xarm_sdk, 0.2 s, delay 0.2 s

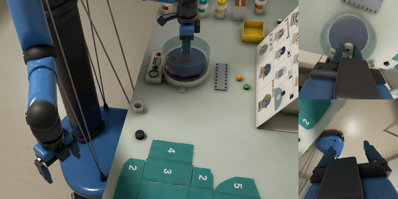R 411 -442 144, 0 0 -100, 0 -100 0, 94. L 368 188 126, 0 0 -100, 61 -79 0, 32. Base. Camera 1046 -717 1113, -47 48 -75, 75 66 -5
right.set_servo_cartesian([411.3, -441.7, 144.1, 180.0, 0.0, 0.0])
right.set_gripper_position(850)
left.set_servo_cartesian([368.0, 187.8, 125.9, 179.9, 0.0, 37.4])
left.set_gripper_position(292)
base.move(0.0, 0.0, 0.0)

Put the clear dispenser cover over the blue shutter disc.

right.set_servo_cartesian([411.5, -441.8, 144.0, 180.0, 0.0, 0.0])
left.set_servo_cartesian([368.7, 187.9, 116.7, 179.9, 0.0, 37.4])
left.set_gripper_position(203)
base.move(0.0, 0.2, 0.0)
